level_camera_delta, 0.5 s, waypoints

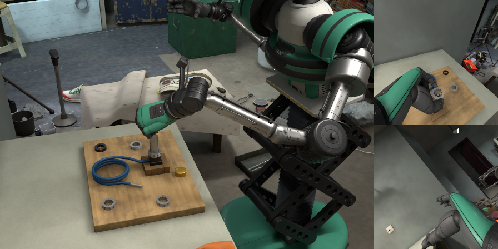R -14 489 1637, -45 0 -89, -84 -35 42, 96, tips 15 -12 123, 21 106 124, 4 106 125, -13 107 122, -28 104 102. L -90 619 1019, -4 81 58, 99 -3 11, 19, tips 16 -23 124, 15 -68 125, 7 -45 65, -10 -43 57, -21 -41 52. Base. Camera 1583, 0 52 86, 100 0 0

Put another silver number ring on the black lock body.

R500500500 L500512500500500500485t501494499i501505499m500500500r500500500l500500500 B500500500
